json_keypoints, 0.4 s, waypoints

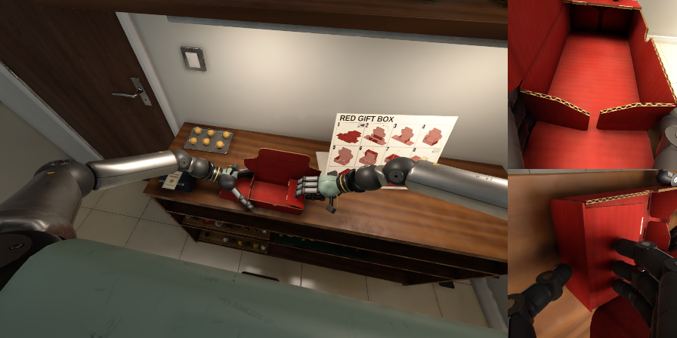R 490 -108 64, 6 64 -76, -1 76 65, 40, tips 0 -30 145, 23 30 147, 0 28 146, -23 28 146. L 492 85 32, 2 -90 -43, -100 -2 -1, 125, tips 0 78 144, 23 -69 148, 0 -65 147, -23 -66 147. Base. Head 11 55. Camera 125 15 707, 56 11 -82, 19 -98 0
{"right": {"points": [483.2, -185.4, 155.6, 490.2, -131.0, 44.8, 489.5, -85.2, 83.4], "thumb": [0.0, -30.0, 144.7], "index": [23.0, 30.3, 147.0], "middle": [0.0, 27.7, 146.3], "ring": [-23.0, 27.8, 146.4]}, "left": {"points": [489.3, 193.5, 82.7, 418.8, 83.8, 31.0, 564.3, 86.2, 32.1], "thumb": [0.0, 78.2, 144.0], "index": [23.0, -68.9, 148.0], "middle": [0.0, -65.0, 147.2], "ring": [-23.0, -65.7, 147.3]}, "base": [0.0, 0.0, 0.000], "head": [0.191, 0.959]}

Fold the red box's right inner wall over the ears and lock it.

{"right": {"points": [483.8, -145.3, 168.0, 489.9, -127.5, 45.7, 488.9, -71.9, 68.6], "thumb": [0.0, -30.5, 145.3], "index": [23.0, 29.1, 146.5], "middle": [0.0, 27.8, 146.2], "ring": [-23.0, 27.9, 146.3]}, "left": {"points": [489.8, 192.2, 82.3, 427.5, 82.7, 30.7, 556.2, 84.9, 31.0], "thumb": [0.0, 73.0, 145.7], "index": [23.0, -63.2, 150.1], "middle": [0.0, -64.3, 147.3], "ring": [-23.0, -65.1, 147.5]}, "base": [0.0, -0.1, 0.000], "head": [0.189, 0.957]}
